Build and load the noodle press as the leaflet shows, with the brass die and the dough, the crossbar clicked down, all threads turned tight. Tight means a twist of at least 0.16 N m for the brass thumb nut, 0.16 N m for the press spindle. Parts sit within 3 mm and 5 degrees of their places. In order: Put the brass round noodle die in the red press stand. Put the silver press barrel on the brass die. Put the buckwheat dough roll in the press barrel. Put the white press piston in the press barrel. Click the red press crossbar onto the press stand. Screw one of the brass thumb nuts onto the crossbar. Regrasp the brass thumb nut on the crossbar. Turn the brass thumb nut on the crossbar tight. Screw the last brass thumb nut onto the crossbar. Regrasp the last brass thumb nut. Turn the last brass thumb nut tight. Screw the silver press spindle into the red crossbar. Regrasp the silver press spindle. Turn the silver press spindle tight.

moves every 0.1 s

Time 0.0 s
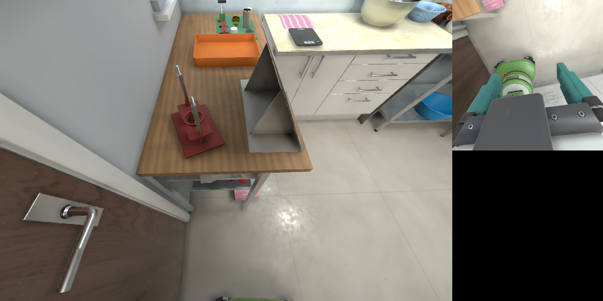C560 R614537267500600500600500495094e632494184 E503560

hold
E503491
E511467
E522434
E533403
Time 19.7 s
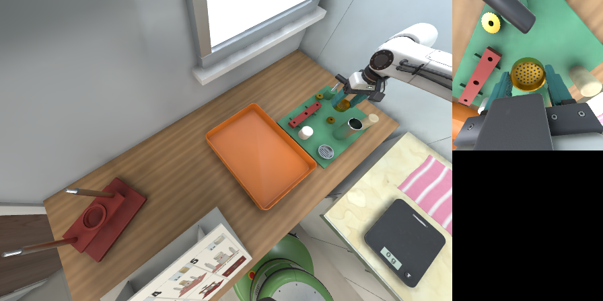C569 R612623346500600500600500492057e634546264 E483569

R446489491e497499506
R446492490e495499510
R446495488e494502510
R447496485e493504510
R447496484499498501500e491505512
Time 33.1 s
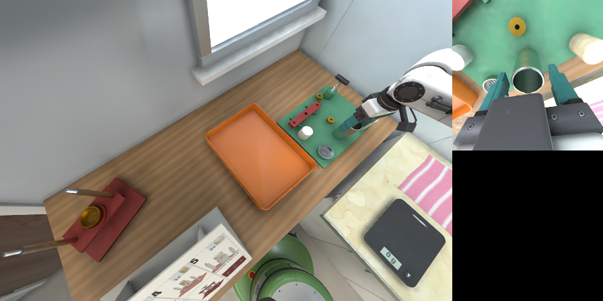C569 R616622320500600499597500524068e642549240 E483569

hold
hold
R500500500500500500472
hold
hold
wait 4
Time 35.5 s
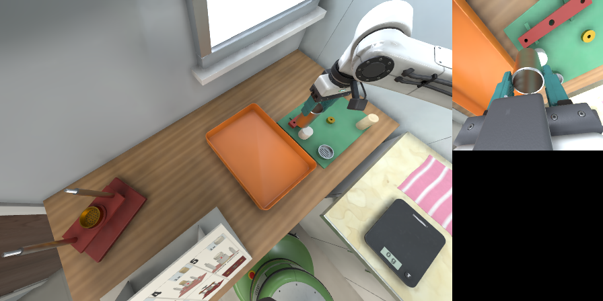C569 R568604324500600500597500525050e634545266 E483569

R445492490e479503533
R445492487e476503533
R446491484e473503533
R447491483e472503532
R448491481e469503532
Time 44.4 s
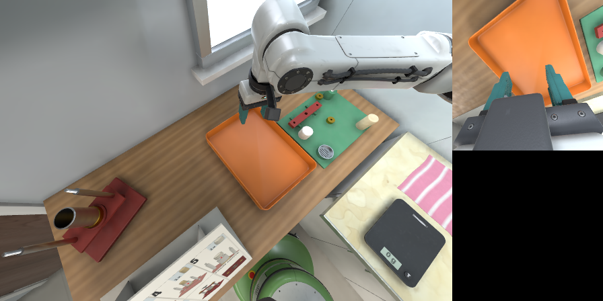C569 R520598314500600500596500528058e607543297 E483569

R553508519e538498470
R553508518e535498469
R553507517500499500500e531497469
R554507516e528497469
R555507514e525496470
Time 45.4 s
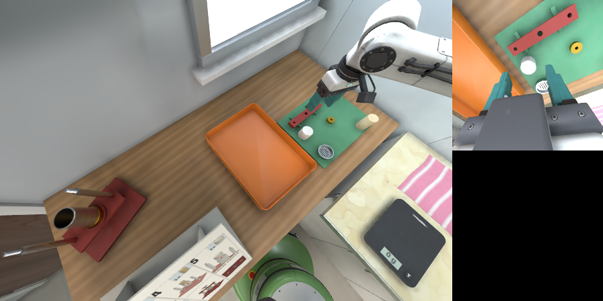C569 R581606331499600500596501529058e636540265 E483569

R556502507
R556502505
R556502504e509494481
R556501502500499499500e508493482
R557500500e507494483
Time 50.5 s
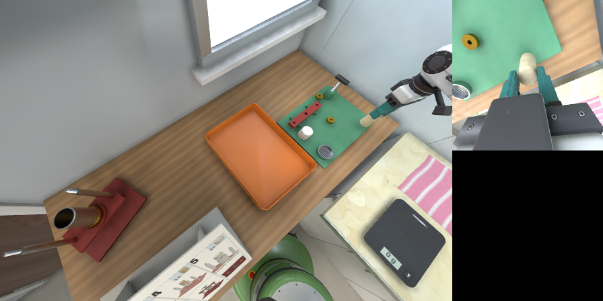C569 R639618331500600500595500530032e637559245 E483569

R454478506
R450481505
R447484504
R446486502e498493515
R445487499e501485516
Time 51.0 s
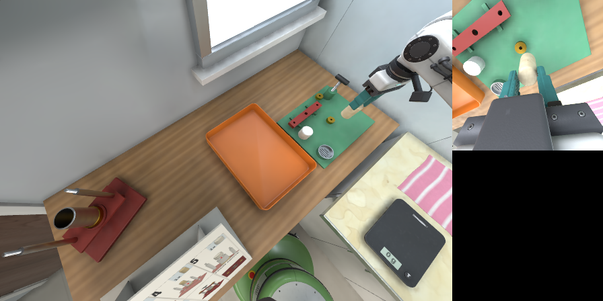C569 R612608334500600500595500530032e635559251 E483569

R446488497e499487517
R446489496e498484520
R446489495e496485522
R445489493e492493523
R445489492e490490526
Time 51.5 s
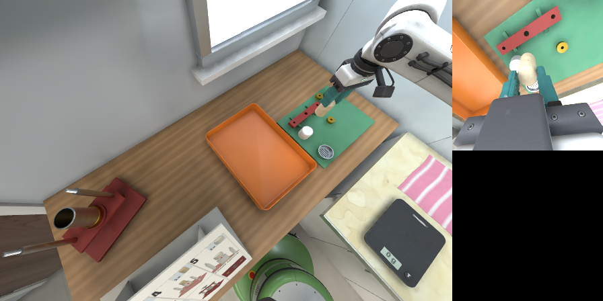C569 R583602332500600500595500530032e633552263 E483569

R446489490e490483528
R447489489e487489528
R447489488e482497529
R447489487e480495530
R447489485e479482533
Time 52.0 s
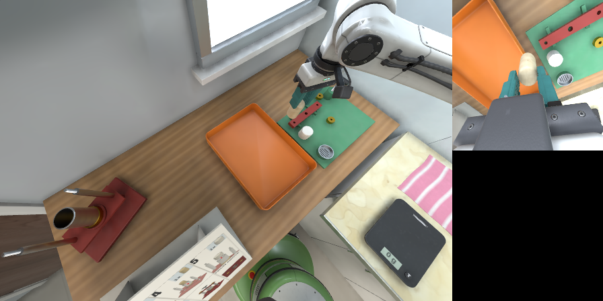C569 R554596326500600500595500530032e625547278 E483569

R447490484e476481534
R448489483e473489532
R449489482
R449489481
R449490481
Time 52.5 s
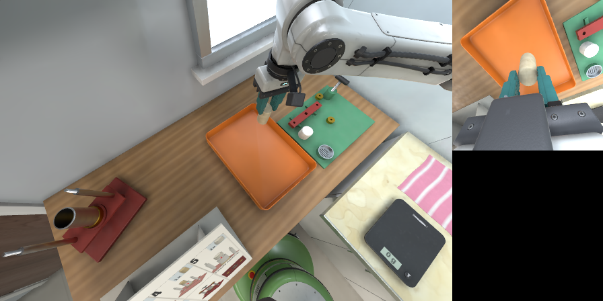C569 R526591316500600500595500530032e609542296 E483569

R449489480500499501500
R450489479e455494526
R450488477e453479526
R450488477e452471524
R451488476e449480519
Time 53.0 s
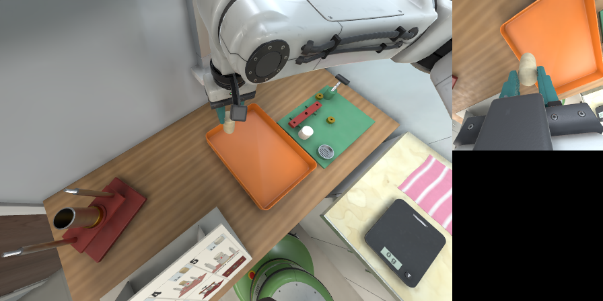C569 R499585305500600500595500531032e584534310 E483569

R452489476e446489514
R452489475e446492511
R452489475e446491508
R452488474
R452487473
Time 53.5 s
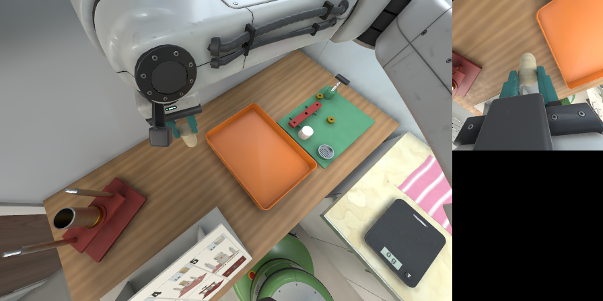C569 R473579292500600500595500531032e555529316 E483569

R453488472
R453489472
R453489472500500500500e447490490
R454489471e448488487
R455489471
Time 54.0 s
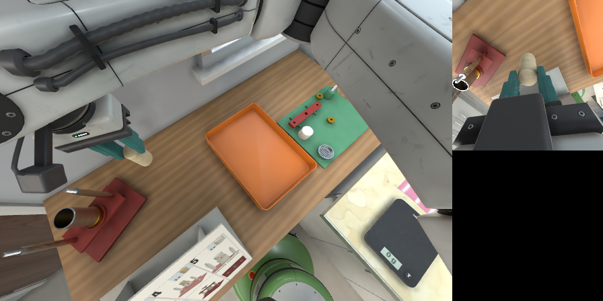C569 R447573277500600500595500531032e526524312 E483569

R454489470
R454490470
R455491469e454493474
R455493469e456492471
R454495468e456493467
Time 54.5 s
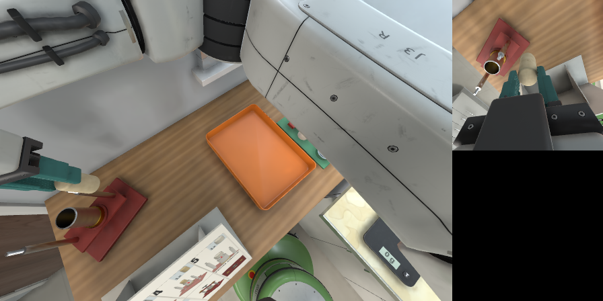C569 R423570261500600500595500531032e499521298 E483569

R455499468e458497464
R456501469e461498462
R463512474e467505465
R471520479e476510472
R483526488500499501500e488514485
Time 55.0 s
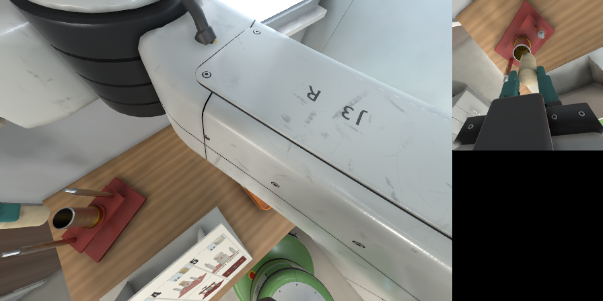C569 R402573246501600500595499531032e480521280 E483569

R492525495
R498517500
R500505501
hold
hold
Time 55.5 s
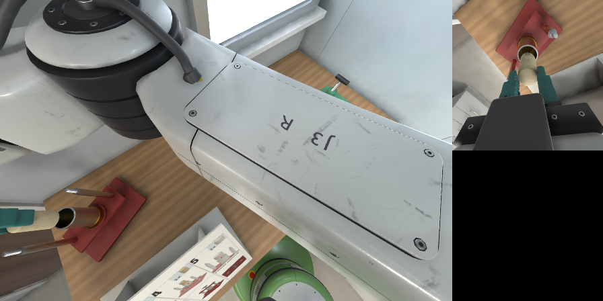C569 R400580244500600500595500532032e479525278 E483569

R500509501
R500517501
R500520501
R500518500
R500518500
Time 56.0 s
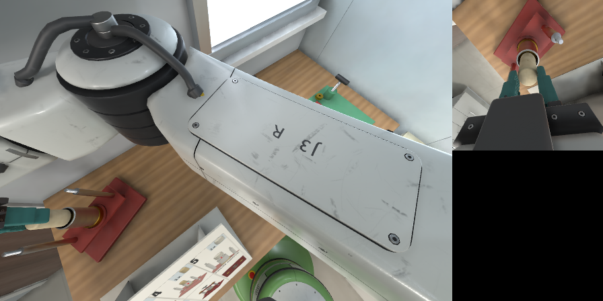C569 R400588245500600500595500532032e479530278 E483569

R500518500
R500517500e500507499
R501518500e499506499
R501517500
R500515500
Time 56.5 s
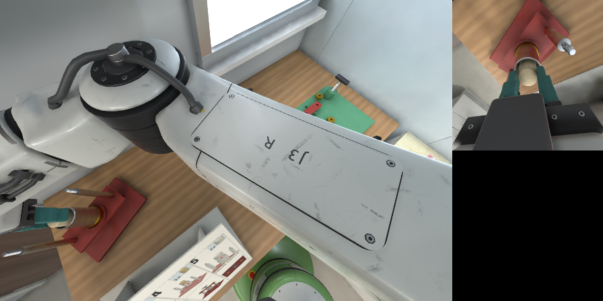C569 R400598245500600500595500532032e479535277 E483569

R500508500
hold
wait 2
R500500500500500500527
hold
hold
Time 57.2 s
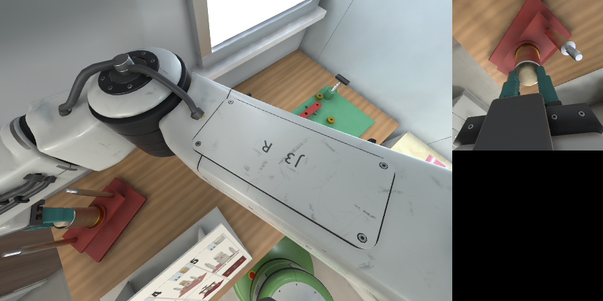C569 R400600245500600500595500532032e479536277 E483569

hold
hold
hold
hold
hold
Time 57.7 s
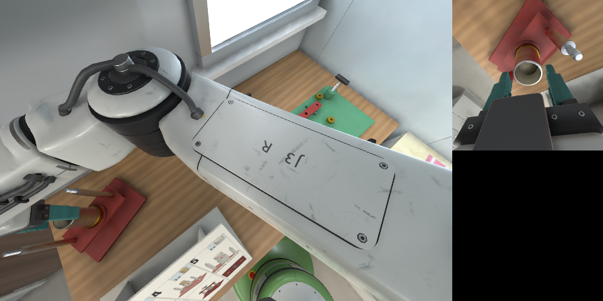C569 R400600245500600500595500532059e479536277 E483569

R502495499
R504486498
R514483500
R528489505e518494524
R539496514e528497533
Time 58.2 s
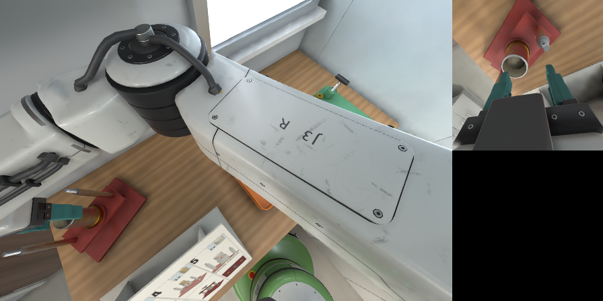C569 R408595246499600500595500532059e484534283 E483569

R546501521
R549505526
R549507529e545506535
R548508530e545503531
R548508530
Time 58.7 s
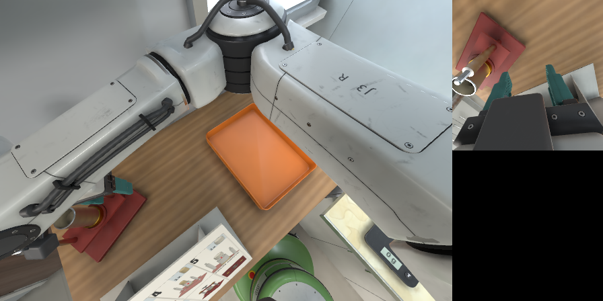C569 R433598260499600500595501532059e506536302 E483569

R548508531
R547508531e550505521
R546507531500499499500e550501518
R546507531e552501515
R547507531e555501512
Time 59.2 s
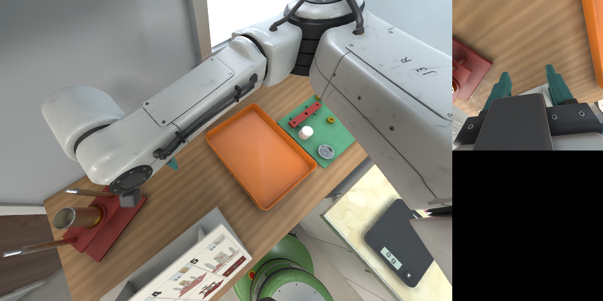C569 R458602277500600500595500533059e534538313 E483569

R547507531e557500509
R547507530e556499505
R547507530500499500500e556499501
R547507529e557497498
R548507529
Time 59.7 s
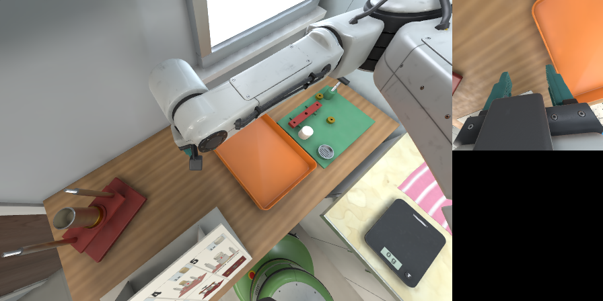C569 R484606293499600500594501534059e564538314 E483569

R548506529
R548506528500499499500
R549506527e550493485
R550506526e549491482
R550505525e549492479
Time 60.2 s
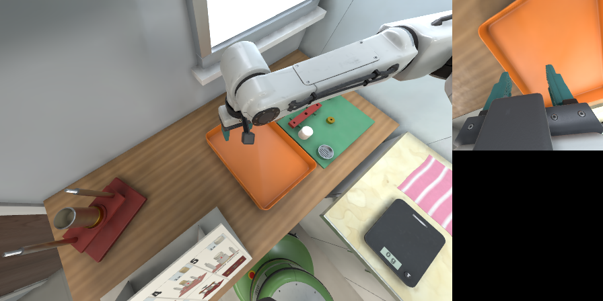C569 R510609308500600500594500534059e593536307 E483569

R550505524e545493477
R551505523500499500500e542493475
R552505522e541491473
R553505520e536490473
R553505518e533492472
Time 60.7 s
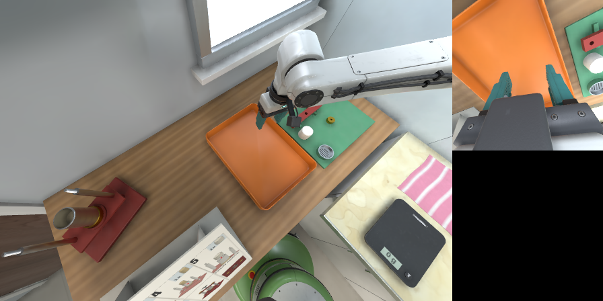C569 R538612319500600499594501535059e615531293 E483569

R554504515e532492470
R554505512e530492469
R555505508e528491468
R556505504
R553507498
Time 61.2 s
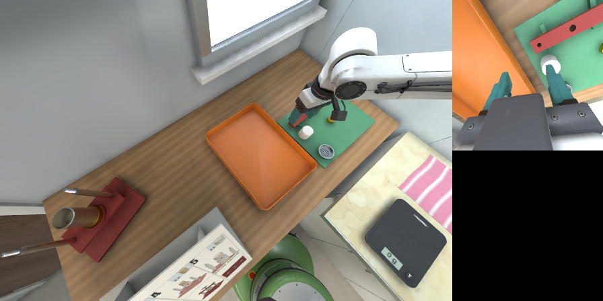C569 R568614324499600499594501535059e631527276 E483569

R547510493
R534513492
R517517494
R505515497
R501508499e499503501
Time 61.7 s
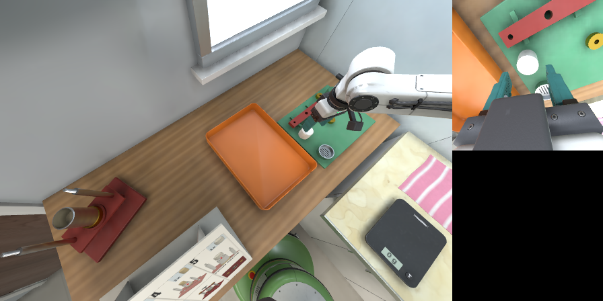C569 R580622321500600499594501535059e637530265 E483569

R500501500501499500500e499496502
Re500499500
hold
hold
R500511499
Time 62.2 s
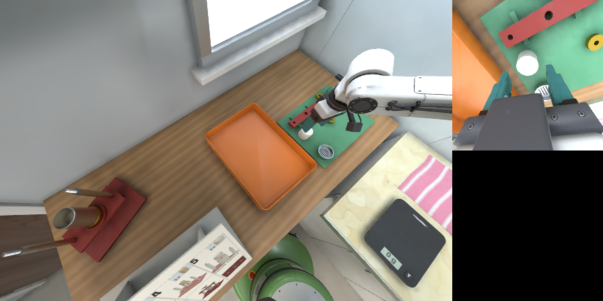C569 R580623321500600500593500536059e637530265 E483569

R500522499
R500524500
R500518500
R499510500
hold
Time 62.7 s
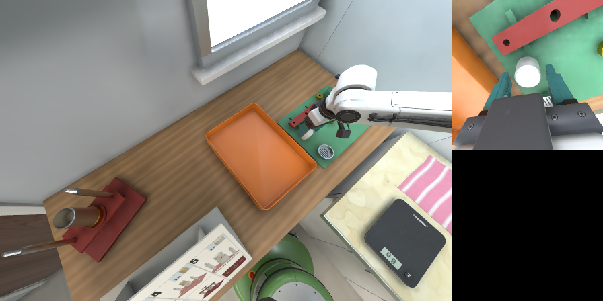C569 R579632321499600500593500536059e636537266 E483569

R500500500
hold
R500500500500500500473
hold
hold
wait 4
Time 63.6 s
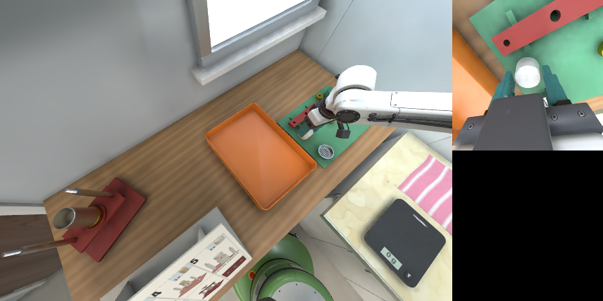C569 R579632321500600500593500536044e636537266 E483569

hold
R500497500
R500486500e501489501
R497475501e501480503
R486468504
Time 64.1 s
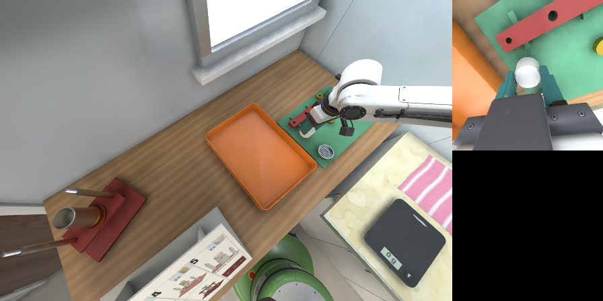C569 R579627321500600500593500536041e636533266 E483569

R473468507
R461475507
R451483504
R446490499e474503535
R445495494e472506534
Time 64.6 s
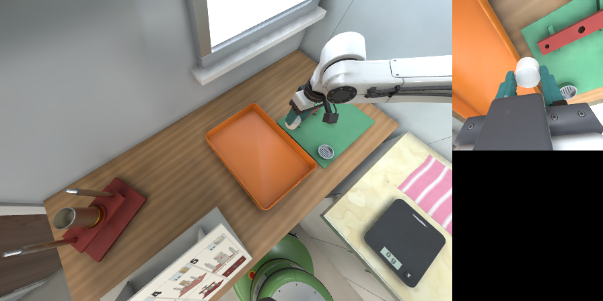C569 R558615323500600500593500536041e627530280 E483569

R446498489e470509532
R447499486500499500500
R448499482
R449500480
R450500478e463510526
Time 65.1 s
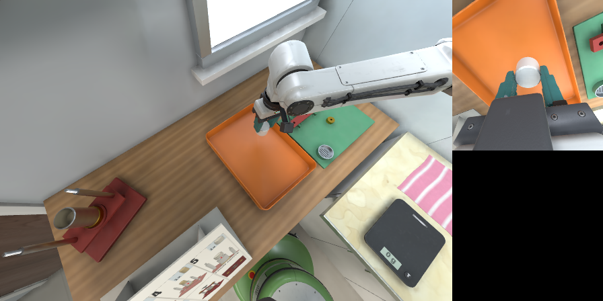C569 R529615315500600500593500537041e611536296 E483569

R450500476
R451499474
R452498472
R453498471500499500500e454509519
R453497471
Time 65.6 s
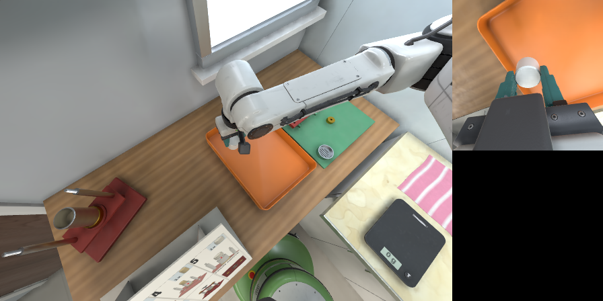C569 R503615301500600500593500537041e588542308 E483569

R453496471
R454495470
R455494469499499501500e447506507
R455493469e446502505
R455492469e446501502
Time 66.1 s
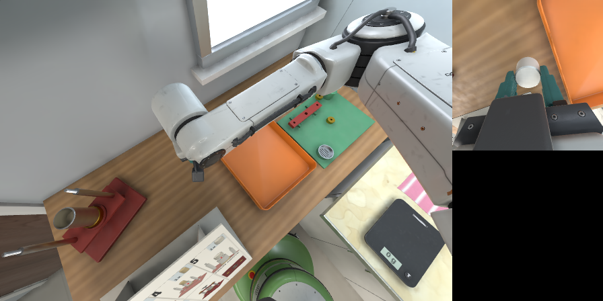C569 R478612285500600500592500538041e559546313 E483569

R455491469
R455490470
R455489470
R455487470e445494489
R456485471
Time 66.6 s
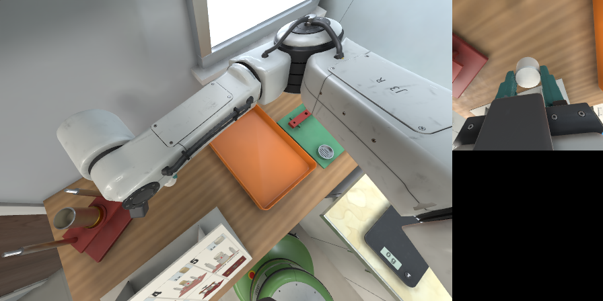C569 R454607269500600499592500538041e530546310 E483569

R455484472500499501500
R455484473
R455482474e452488478
R455480475e453483476
R455478476
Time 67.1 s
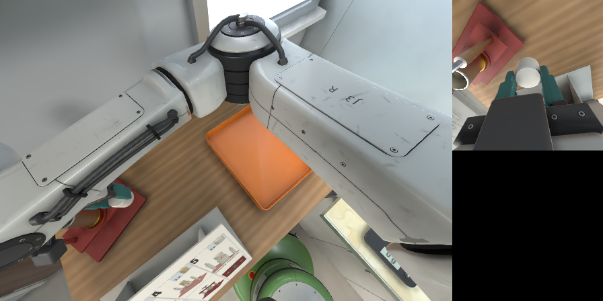C569 R430597255500600500592500539041e503540299 E483569

R455478478500499500500
R454477481
R454477484e463481467
R459481488
R466487492
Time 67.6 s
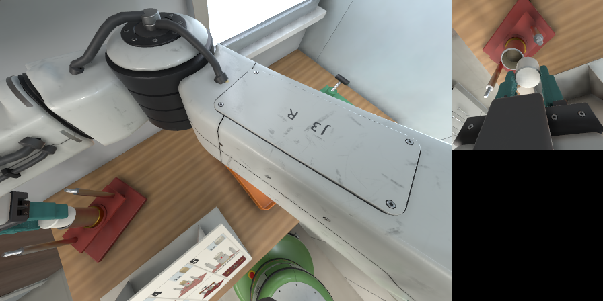C569 R406586245501600499592500540041e483531283 E483569

R479499496
R490508499
R497509501
hold
hold
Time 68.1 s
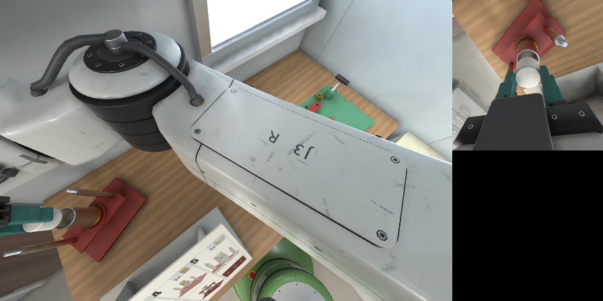C569 R399588245500600499592500540041e479532278 E483569

hold
R501506500
R501512500
R500513500
R500511500
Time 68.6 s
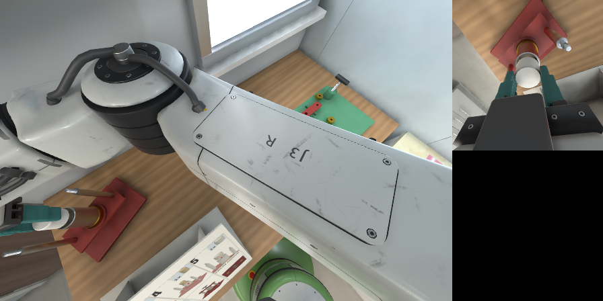C569 R400592245500600500592500540041e479534278 E483569

R501510500
R501509500e500503500
R500509500e500500500
R500509500e499502499
R500509500
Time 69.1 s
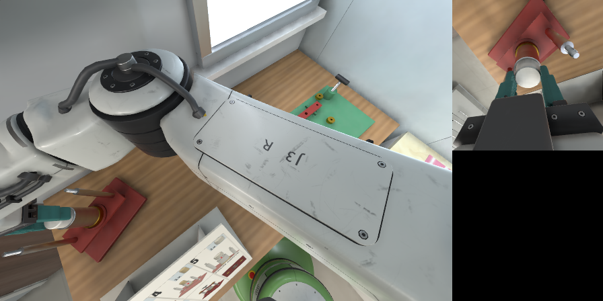C569 R400598245500600499592500540041e480536277 E483569

R500508500
R500505500
hold
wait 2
R501499499500500500510
R501499499500500500506
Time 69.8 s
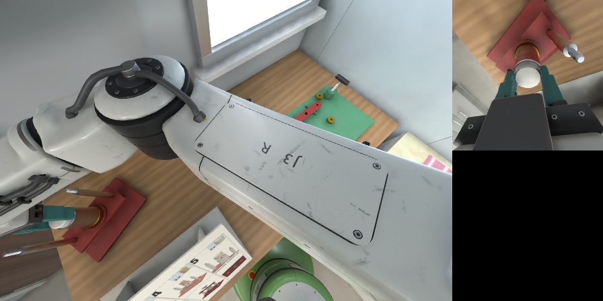C569 R400599245500600500592500540041e480538277 E483569

R500499500
hold
hold
hold
R501495500
R502486501
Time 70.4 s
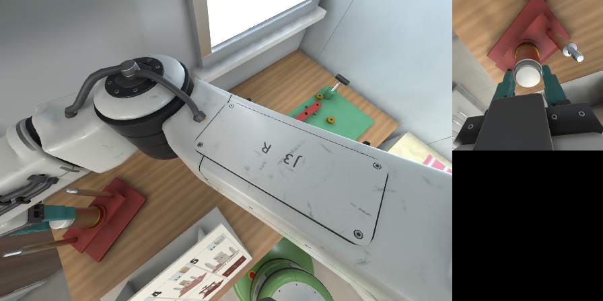C569 R400599245500600500592500540047e480537277 E483569

R511481504
R524484510
R537490516500499500500e528498533
R545496521500496500500e536498538
R549500524500492500500
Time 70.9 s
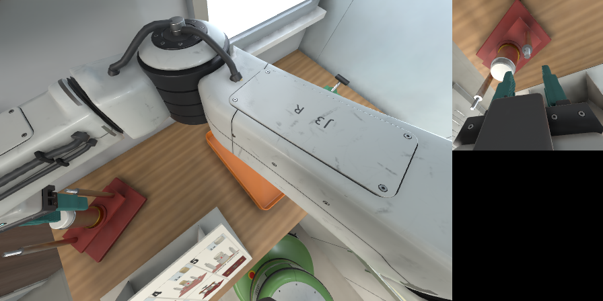C569 R414592251499600500591501542047e491535291 E483569

R551504525500488499500
R550506526500485499500
R549507527500484499500e547504528
R549508528500485499500e548502525
R548508528500485499500e550502522
